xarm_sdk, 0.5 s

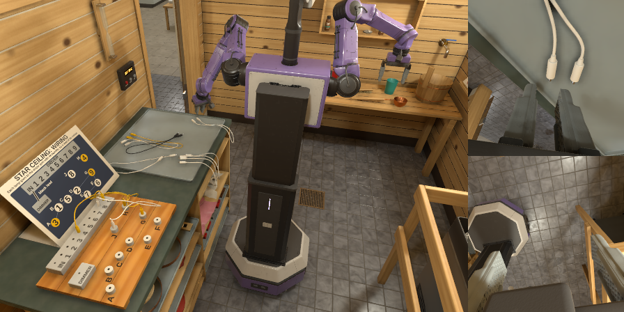R 348 -472 361, 0 0 -100, 0 -100 0, 94. L 277 504 78, 26 28 -92, -73 68 0, 23. Base. Camera -1248 -100 1023, 76 20 -62, 25 -97 1
right.set_servo_cartesian([347.9, -472.1, 360.6, 180.0, 0.0, 0.0])
right.set_gripper_position(850)
left.set_servo_cartesian([277.3, 504.5, 77.6, 179.8, 22.6, -133.3])
left.set_gripper_position(204)
base.move(0.0, 0.0, 0.0)

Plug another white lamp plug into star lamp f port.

right.set_servo_cartesian([348.3, -472.6, 360.5, 180.0, 0.0, 0.0])
left.set_servo_cartesian([276.7, 507.3, 42.7, 179.8, 40.8, -128.9])
